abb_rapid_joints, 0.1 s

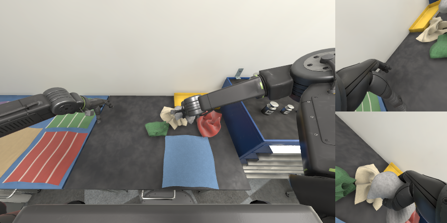R joints 107 29 -128 116 -134 60 -74, 508 -85 922, 1 0 -100, 100 0 1, 21, tips 13 22 105, 18 56 106, 3 54 105, -11 50 103, -23 50 92. L joints 100 81 -111 120 66 -47 34, 480 312 962, 0 0 -100, -97 26 0, 81, tips 13 10 103, 20 -89 104, 5 -89 105, -8 -34 56, -17 -33 50. Torso joints 731. Base. Head 0 50. Camera 130 1 1397, 64 0 -77, 0 -100 0
T_ROB_R: MoveAbsJ [106.8,28.9,-128.0,116.2,-133.7,59.9,-73.8], vmax, fine, tool0;
T_ROB_R: g_MoveTo 20.6;
T_ROB_R: Set_thumb [13.3,21.5,104.6];
T_ROB_R: Set_index [17.6,55.7,105.9];
T_ROB_R: Set_middle [3.3,53.8,104.9];
T_ROB_R: Set_ring [-11.0,50.1,102.6];
T_ROB_R: Set_little [-23.0,50.3,91.8];
T_ROB_L: MoveAbsJ [100.0,80.5,-111.0,120.1,65.9,-46.8,34.0], vmax, fine, tool0;
T_ROB_L: g_MoveTo 80.6;
T_ROB_L: Set_thumb [12.8,10.3,103.0];
T_ROB_L: Set_index [20.0,-89.3,104.2];
T_ROB_L: Set_middle [5.4,-89.4,105.1];
T_ROB_L: Set_ring [-8.0,-33.7,55.5];
T_ROB_L: Set_little [-17.4,-33.0,50.4];
Set_torso [731.4];
Set_base [0.0,0.0,0.0];
Set_head [-0.1,50.1];

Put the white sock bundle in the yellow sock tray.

T_ROB_R: MoveAbsJ [106.3,34.3,-127.4,111.5,-131.9,55.2,-83.0], vmax, fine, tool0;
T_ROB_R: g_MoveTo 5.3;
T_ROB_R: Set_thumb [12.4,25.1,103.9];
T_ROB_R: Set_index [17.6,54.1,105.6];
T_ROB_R: Set_middle [3.3,53.2,104.7];
T_ROB_R: Set_ring [-10.9,49.2,102.5];
T_ROB_R: Set_little [-23.0,50.9,91.8];
T_ROB_L: MoveAbsJ [100.0,80.5,-111.0,120.0,65.8,-46.8,34.1], vmax, fine, tool0;
T_ROB_L: Set_thumb [12.6,11.0,103.0];
T_ROB_L: Set_ring [-8.1,-33.7,56.0];
T_ROB_L: Set_little [-17.2,-33.1,50.5];
Set_base [0.1,0.0,0.0];
Set_head [0.0,50.1];
